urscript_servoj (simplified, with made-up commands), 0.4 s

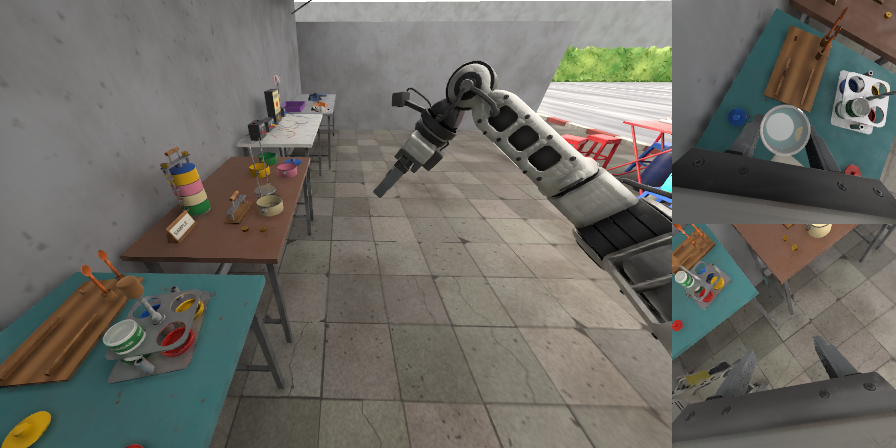R joints 72 48 -44 92 -94 92 -13, 531 -227 344, 31 41 -86, 77 -64 -2, 80. L joints 0 56 44 91 -120 100 -22, 369 602 243, 47 1 -88, 1 -100 0, 55. Torso joints 472. Base. Camera 125 -20 560, 78 -18 -60, -23 -97 0
right: servoj([1.2572, 0.8447, -0.7684, 1.5999, -1.6396, 1.6117, -0.2231])
right: rq_move(69)
left: servoj([-0.0052, 0.9736, 0.7723, 1.5955, -2.0996, 1.7485, -0.3849])
left: rq_move(127)
set_torso([0.472])
set_base([0.000, 0.000, 0.0000])

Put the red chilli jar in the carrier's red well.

left: servoj([-0.0433, 0.8810, 0.6358, 1.9195, -2.1221, 1.7410, -0.0978])
left: rq_move(137)
set_base([0.000, 0.000, 0.0001])
